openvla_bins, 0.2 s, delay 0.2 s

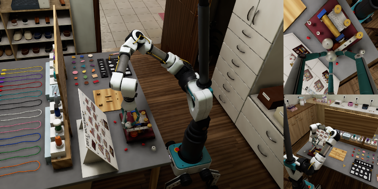R -81 175 1466, -7 75 66, 58 57 -58, 35, tips 0 -22 199, 21 13 199, -22 13 199. Base. Camera 1228, 6 -74 -67

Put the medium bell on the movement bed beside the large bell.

124 119 153 128 128 128 30 128 128 128 128 128 128 128 128 128 128 128 128
